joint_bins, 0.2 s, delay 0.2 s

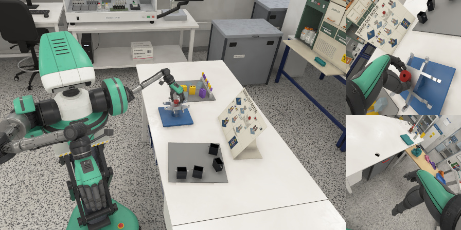R joints 106 23 -77 80 -110 91 -125, 556 -44 454, 0 0 -100, 100 0 0, 96, tips 15 -12 123, 21 106 124, 4 106 125, -13 107 122, -28 104 102. L joints -50 17 108 76 75 -86 -58, -187 698 143, -1 -1 -100, -78 -62 1, 38, tips 16 -20 124, 23 -73 125, 6 -73 125, -10 -43 56, -22 -42 51. Torso joints 415. Base. Camera 1168 -127 1245, -68 40 -61, 48 88 5

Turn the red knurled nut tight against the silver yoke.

128 128 128 127 128 128 128 255 128 128 128 128 128 128 128 128 128 128 128 128 128 128 128 142 119 121 159 65 132 220 104 128 128 128 128 128 128 128 128 128 128 129 131 129 129 131 127 128 128 128
